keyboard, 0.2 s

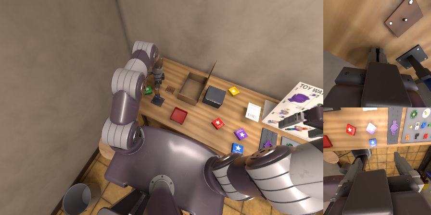R 510 476 137, 0 100 0, 94 0 -35, 94. L -27 805 569, 0 100 0, 9 0 -100, 10. Base. Head 20 64. Camera 1628, 0 90 43, 100 0 0

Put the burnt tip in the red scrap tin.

L> d1 r17 w1 q1 x10
